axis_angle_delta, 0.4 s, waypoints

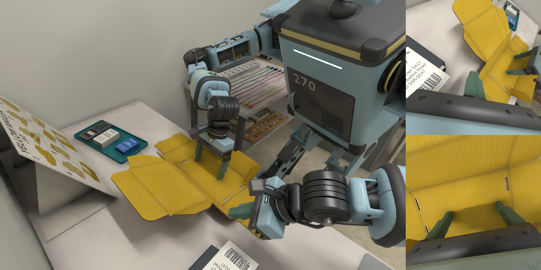R 495 -38 816, 22 4 -98, 20 -98 0, 99. L 575 198 909, 35 -60 -72, -76 -63 16, 0. Base. Camera 817 442 1380, -42 -68 -60, -86 51 3

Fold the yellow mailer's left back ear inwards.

right position: -0.2 0.0 -1.9; rotation: -0.50 0.66 0.56 1.1; gripper: 10.0
left position: 1.5 -0.3 -4.3; rotation: 0.44 -0.29 -0.85 30.1
